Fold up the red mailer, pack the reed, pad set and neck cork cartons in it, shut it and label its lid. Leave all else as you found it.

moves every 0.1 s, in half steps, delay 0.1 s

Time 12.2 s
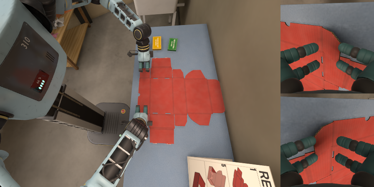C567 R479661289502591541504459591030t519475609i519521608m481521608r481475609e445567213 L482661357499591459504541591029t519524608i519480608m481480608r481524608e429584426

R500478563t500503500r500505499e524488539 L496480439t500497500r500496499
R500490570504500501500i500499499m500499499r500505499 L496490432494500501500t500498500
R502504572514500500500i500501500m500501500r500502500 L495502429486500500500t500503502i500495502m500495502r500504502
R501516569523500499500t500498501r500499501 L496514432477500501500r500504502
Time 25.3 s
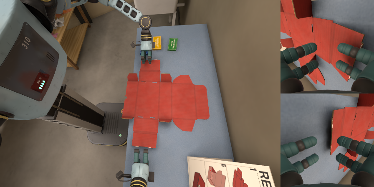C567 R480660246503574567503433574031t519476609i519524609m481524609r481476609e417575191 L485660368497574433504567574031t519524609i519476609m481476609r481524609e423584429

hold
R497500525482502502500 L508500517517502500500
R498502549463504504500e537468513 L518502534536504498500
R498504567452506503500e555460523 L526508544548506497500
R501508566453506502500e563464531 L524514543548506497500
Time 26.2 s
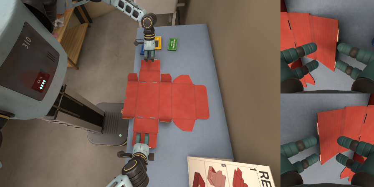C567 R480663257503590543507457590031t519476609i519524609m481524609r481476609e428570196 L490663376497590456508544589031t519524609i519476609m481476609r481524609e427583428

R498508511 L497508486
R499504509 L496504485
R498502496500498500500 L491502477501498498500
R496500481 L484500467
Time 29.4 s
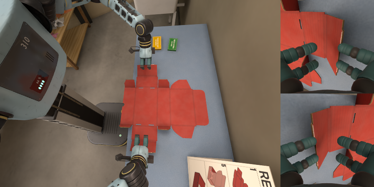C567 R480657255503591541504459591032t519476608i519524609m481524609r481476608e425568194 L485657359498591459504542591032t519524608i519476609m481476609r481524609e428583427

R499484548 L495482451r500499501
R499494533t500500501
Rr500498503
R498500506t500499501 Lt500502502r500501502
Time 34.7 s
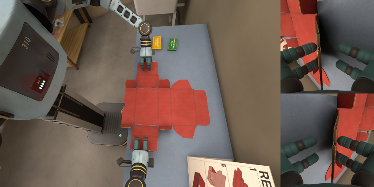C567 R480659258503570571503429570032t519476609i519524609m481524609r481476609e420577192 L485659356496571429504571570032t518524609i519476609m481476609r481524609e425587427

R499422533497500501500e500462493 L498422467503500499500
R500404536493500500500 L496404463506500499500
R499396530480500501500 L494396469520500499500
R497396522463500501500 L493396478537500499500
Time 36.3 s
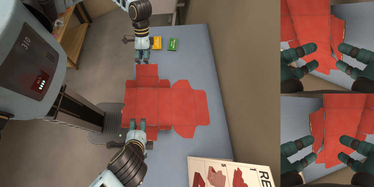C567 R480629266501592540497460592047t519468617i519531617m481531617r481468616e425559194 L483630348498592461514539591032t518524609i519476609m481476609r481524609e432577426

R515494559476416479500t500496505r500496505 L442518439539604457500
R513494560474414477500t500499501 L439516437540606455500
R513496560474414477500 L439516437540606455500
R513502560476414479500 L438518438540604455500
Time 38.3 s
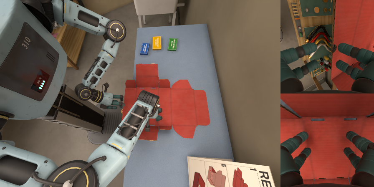C567 R487662290496600500400496505070t519457629i519543629m481543629r481457629e454571232 L447670309558582497582442496032t518524609i519476609m481476609r481524609e451603374

L499500502
L501502503
hold
hold
hold
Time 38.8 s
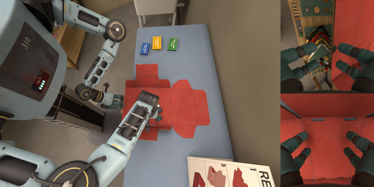C567 R487662290496600500400496505070t519457629i519543629m481543629r481457629e454570232 L447670309557582497582442496032t518524609i519476609m481476609r481524609e451603374

R500512500 L506512499
R500524500e502510511 L511524498
R500534500 L523526499
R500536500 L531518497
R500526500 L540508498
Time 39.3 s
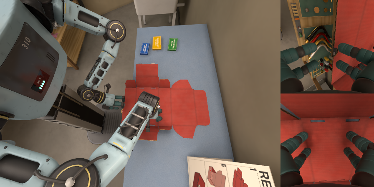C567 R487664290496600500400496505070t519457629i519543629m481543629r481457629e455572233 L448672309558582497582442496032t518524609i519476609m481476609r481524609e451604374

L543502498
R497514501499498502500r500499500 L547500498
R498514499 L546498500
Rr500499501 L534500499
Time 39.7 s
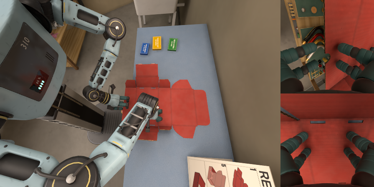C567 R487667290498600500400498505069t519457629i519543629m481543629r481457629e455573234 L455674308558582497582442496032t518524609i519476609m481476609r481524609e452602376

Rt500499501
hold
hold
Rt500498501
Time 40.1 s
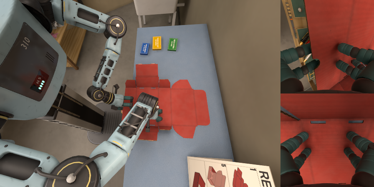C567 R487667290499600500400499505069t519458629i519543629m481543629r481458629e455573234 L459674308557582497582442496032t518524609i519476609m481476609r481524609e453601376

Rm500500501r500498501
hold
Lt500495500i500505500m500505500r500495500
hold
Rt500497501r500497501 Lt500495500i500505500m500505500r500495500
Lt500495500i500505500m500505500r500495500
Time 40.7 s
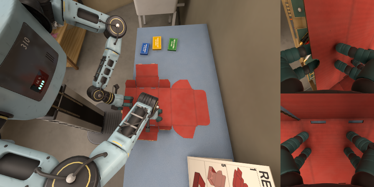C567 R487666290499600500400499505069t519458630i519543629m481543630r481458629e455572234 L459674308558582497582442496024t518520609i519480609m481480609r481520609e453601376

Lt500501500i500505500m500505500r500501500
Rt500497500 Lt500501500i500505500m500505500r500501500
Li500505500m500505500
Rr500497500 Li500505500m500505500
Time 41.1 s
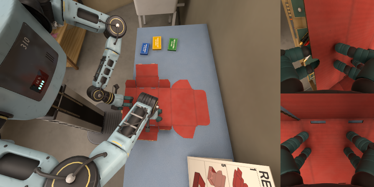C567 R487666290499600500400499505069t519458630i519543629m481543630r481458630e455572234 L459674308558582497582442496019t518520609i519485609m481485609r481520609e453601376

Rt500496500 Li500505500m500505500
Rm500501500 Li500503500m500501500
Rr500496500 Lt500495497i500506495m500506495r500492495
Lt500489493i500512489m500512489r500484489
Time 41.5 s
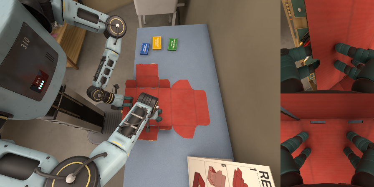C567 R487666290498600500400498505069t519457630i519543629m481543630r481457629e455573234 L459674308558582497582442496015t518520609i519489610m481489610r481520609e453601376

Lt500486490i500517484m500517484r500480484
Lt500489492i500515486m500515486r500483488
Lt500490493i500513487m500514487r500488494
Rr500497501 L499506502m500513488r500491498
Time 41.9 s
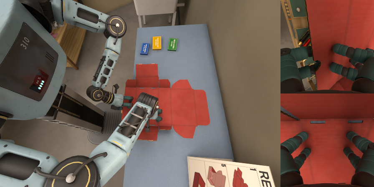C567 R487666290498600500400498505070t519457629i519543629m481542630r481457629e455573234 L460673308559581497581441496007t519516607i519493607m481492607r481512602e453600376

L499506502501500506500i500513487m500513487r500492499
Rm500501500 L501496503500498517500i500513486m500513486r500493500
L502484501501498530500
Rt500497500 L506474502502500540500
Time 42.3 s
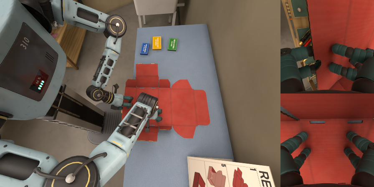C567 R487666290499600500400499505070t519457629i519543629m481543630r481457629e455573234 L459672308558582497582442496006t519515606i519493608m481492608r481511602e453600377

L512470501503500546500
L519468501502500547500t500494495i500513485m500513485r500494501
L524470500502500547500
L530474499502500547500
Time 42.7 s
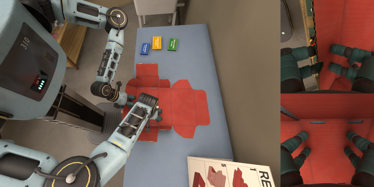C567 R487666290498600500400498505070t519457629i519543629m481544629r481457629e455573234 L460668308536593498593464496001t519512606i519495606m481494606r481510603e455596381

L534480499502500547500i500511488m500511488
R498514499 L537488499503500546500i500510489m500510489
L537496499502500543500m500509490
Rt500498500 L528504498501500530500m500509491
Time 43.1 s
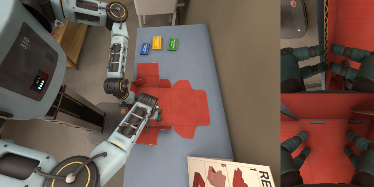C567 R487666290499600500400499505070t519456629i519543629m481543629r481456629e455573234 L465665308512599499599488496000t519511605i519497604m481496604r481510604e456592383

R498512499r500499501 L520510499501500520500i500508491
R500500500 L511512498t500496495i500508492
R501482498 Li500507493m500508493
R508450498t500499500 L506512499i500507494r500494499
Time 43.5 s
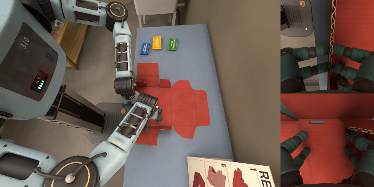C567 R487666290498600500400498505071t519455629i519543629m481544629r481455630e455573234 L467665308501600499600499496000t519511605i519497603m481497603r481510604e457592382

R517418497501502503500t500501500m500499500r500501500 Lm500507495
R527400492499514502500t500502500e499446484 Lt500495494i500506495
R538402483498532503500r500502499e500450490 Lt500496495r500491492
R554422471494560508500e504468505
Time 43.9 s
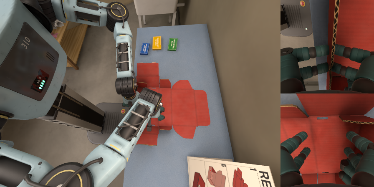C567 R489656290497600500400497507071t519456629i519543629m481543629r481455630e455568232 L467665308501600499600499496000t519511605i519497602m481497602r481510605e457592382

R569448460493586510500e505484513
R574468452492604512500 L500510500r500491494
R575480447494612513500 Li500506496
R562494445499614516500
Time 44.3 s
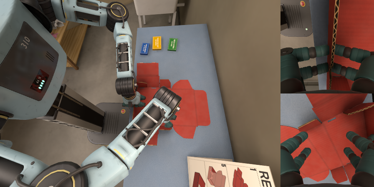C567 R501645283491600499415493553070t519456629i519543629m481543629r481457629e455563232 L467665308500600499600500496000t519511605i519497602m481497602r481510603e457591381

R547506442508612517500
R525526439521608519500e487532462
R507536440531602519500
R498532453527572514500
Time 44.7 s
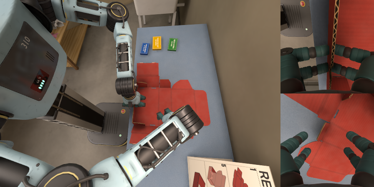C567 R508646274484598513464482591070t519457629i519543629m481543629r481457629e455567232 L467665308501600499600499496000t519511605i519497602m481497602r481510603e457591381

R496518473517540507500
hold
hold
hold
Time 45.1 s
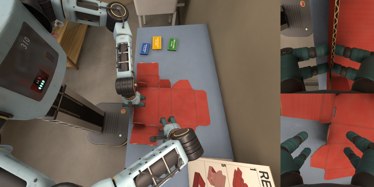C567 R508650270485595527488471595070t519457629i519543629m481543629r481457629e451571224 L467665308501600500600499496000t519511605i519497602m481497602r481510603e457591382

Lr500492495
hold
hold
R500502500
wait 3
R497520505
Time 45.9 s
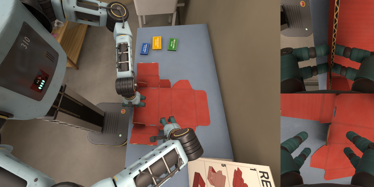C567 R508650270485595527488471595070t519457629i519543629m481543629r481457629e451571224 L467665308500600500600499496000t519511605i519497602m481497602r481510603e457591382

R493538510500502500500
R491554513
R491554513
R493540510
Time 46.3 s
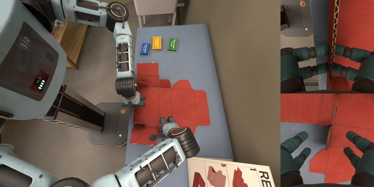C567 R507656272485595527489471595070t519457629i519543629m481543629r481457629e451574225 L467665308501600500600499496000t519511605i519497602m481497602r481510603e457591382

hold
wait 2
Lr500492496
Lt500495494
Rt500514502i500491502m500490502r500510502
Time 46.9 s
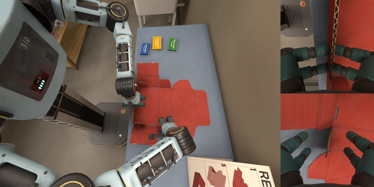C567 R506660273485595527489471595070t519457629i519543629m481543629r481457629e452576227 L467665308501600500600499496000t519511605i519497602m481497602r481510603e457591382

Rm500494503r500506503
Rm500484499r500516499
Rm500484498r500516498
Rt500501500m500484498r500516498
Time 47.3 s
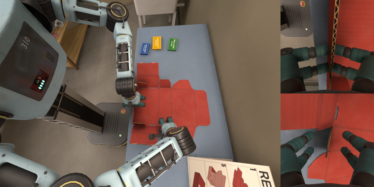C567 R506660273485595527489471595052t519468631i519536631m481537631r481463631e451576227 L467665308501600500600499496000t519511605i519497602m481497602r481510604e457591382

Rm500485497r500515497
Rm500485496r500515496
Rm500485495r500514495
Rm500486494r500514494
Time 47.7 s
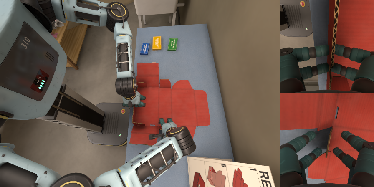C567 R506660273485595527489471595048t519470631i519534631m481517628r481483628e451576227 L467665308501600500600499496000t519511605i519497602m481497602r481510604e457591382

Rm500486494r500514494
Rm500487493r500513493
Rm500487493r500513493
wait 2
R499494512484504501500
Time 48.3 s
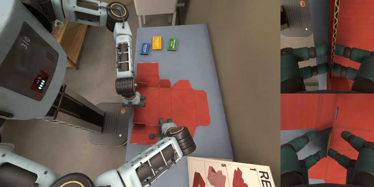C567 R506660273485595527489471595047t519470631i519534631m481507624r481493624e451576227 L467665308501600500600499496000t519511605i519497602m481497602r481510604e457591382

R500488524466506503500
R500486536452508503500e530472581
R499488540446508504500e531476606
R499492540443506502500
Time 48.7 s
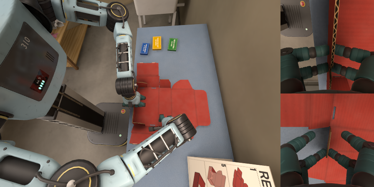C567 R506658276484598510492488599047t519470631i519534631m481507624r481493624e454574233 L467665308500600500600499496000t519511605i519497602m481497602r481510604e457591382

R500494536444506503500
R498494528457506499500
R495492518472508498500
R483490510486510488500
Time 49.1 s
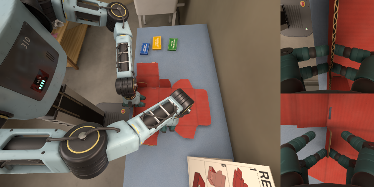C567 R506658280482597485496514599047t519470631i519534631m481507625r481493624e457573251 L467665308501600499600499496000t519511605i519497602m481497602r481510604e457591382

R471486504495510482500
R460484502501508481500
R452482499507506483500
R451484498512504486500
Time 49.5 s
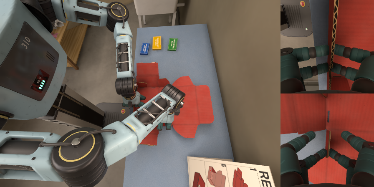C567 R503656281489597480503520598047t519470631i519534631m481507625r481493624e457568248 L467665308501600500600499496000t519511605i519497602m481497602r481510604e457591382

R449488497515502489500 Lr500492497
R447494495517500490500
R447500495518500491500e486478442
R449506497517500492500e485480448
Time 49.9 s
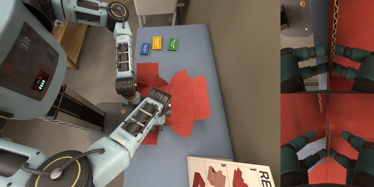C567 R495654281498599488506512599047t519470631i519534631m481507625r481493624e456562236 L467665308501600499600499496000t519511605i519497602m481497602r481510604e457591382

R451508498516500494500 Lr500492496
R451514498515500496500
R452518499512498496500
R456522501509498497500
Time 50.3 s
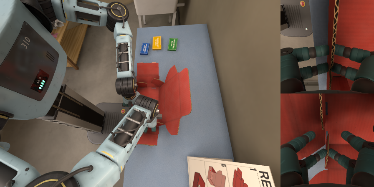C567 R488655281502600496506503600047t519470631i519534631m481507625r481493624e454559229 L468665308501600499600499496000t519511605i519497602m481497602r481510604e457591382

R460524502
R470520501503500499500e497516491
Re497516491
hold
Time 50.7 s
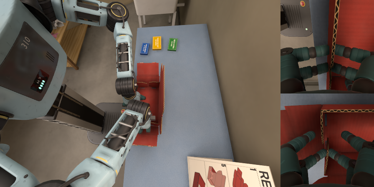C567 R483658281504600499506500600047t519470631i519534631m481507625r481493624e452560225 L467665308501600499600499496000t519511605i519497602m481497602r481510604e457591382

hold
hold
Lt500495493r500493497
Rt500516500i500490500
Rt500517499i500485498
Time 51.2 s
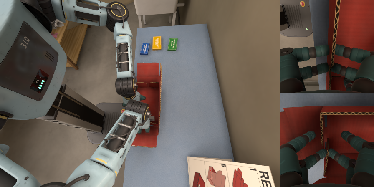C567 R482659281504600500506500600047t519470631i519534631m481507625r481493624e452561224 L467665308501600499600499495000t519511605i519497602m481497602r481510604e457591382

Rt500517499i500485497
Rt500517496i500485496
Rt500517496i500485495
Rt500517494i500486494
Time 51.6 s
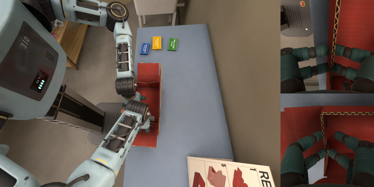C567 R482659281504600500506500600018t519487631i519521629m481507625r481493624e452561224 L467665308501600499600499495000t519511605i519497602m481497602r481510604e457591382

Rt500517494i500486494 Lt500496495r500491493
Rt500517492i500486493
hold
Rt500498499
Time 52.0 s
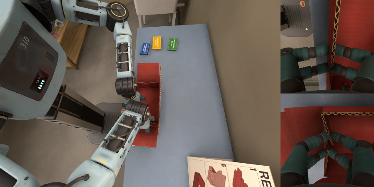C567 R482659281504600500506500600000t519500629i519514627m481507625r481493624e452561224 L467665308501600500600499495000t519511605i519497602m481497602r481510603e457591382

Rt500496498 Lr500492494
hold
Rt500501497i500489495
Ri500493496
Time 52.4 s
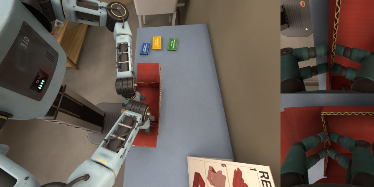C567 R482659281504600500506500600000t518495629i519510626m481507625r481493624e452561224 L467665308500600500600500495000t519511605i519497602m481497602r481510603e457591381

Rt500503497i500494497
Lt500497496i500505497m500505497r500494496
L499504502t500499499i500502499m500502499r500498499
L499500502t500501500i500499500m500499500r500501500
L501498503t500503500i500497500m500497500r500503500
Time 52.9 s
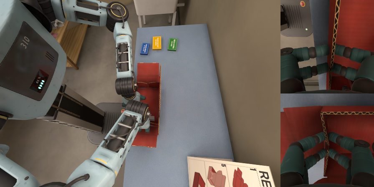C567 R482659281504600500506500600000t518493627i519508625m481507625r481493624e452561224 L467665308501600500600499495000t519511606i519497602m481497602r481510603e457591382

L501490503t500505500i500495500m500495500r500505500
L499458502500500500500t500515505i500479507m500480507r500515507
L499424504500498500500t500512504i500475508m500475508
R497502501499500494500 L511400522493484503500i500482508m500481508
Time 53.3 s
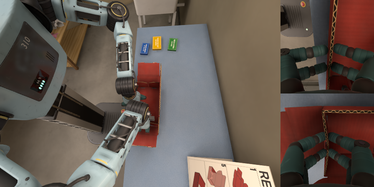C567 R482659281504600500506500600000t518493627i519508625m481507625r481493624e452561224 L468663308500600500600500495010t519518607i519491603m481490603r481515605e457591382

R497502501500500490500e496506492 L523396547485466507500m500491504
R497502501499500484500 L542402577476444510500t500501501e476460612
R499504502499500484500e496514488 L552412601470428516500m500499501r500501501
R498504503499498484500 L560418614466416518500
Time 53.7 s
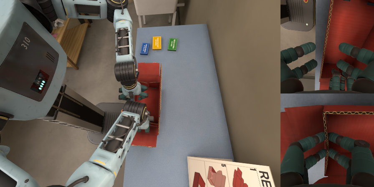C567 R482659281507600500506500600000t518493627i519508625m481507625r481493624e451561223 L470649312499600495600501506036t519526610i519474611m481474611r481526610e457585392

R496504502499500484500 L560428618465410520500
L553446614469406525500
R497504501500500493500 L544466610472402530500
L535486601478402536500
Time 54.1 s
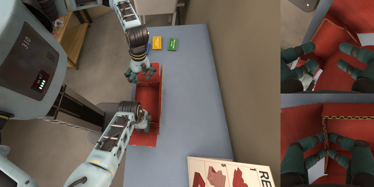C567 R482659281516599499506501600000t518493627i519508624m481507625r481493624e451562222 L480635331496596473583518553037t519527611i519473611m481473611r481527611e446580413

L527498596481402538500
L522506592482404541500
L519510586483410539500
L513508562488434528500
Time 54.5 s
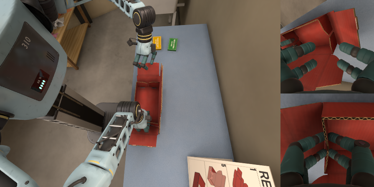C567 R482659281517599499506500600000t518493627i519507624m481507625r481493624e451562222 L486634347496591459537539584037t519527611i519473611m481473611r481527611e435578424

hold
hold
L499500502
L498500499500500500500
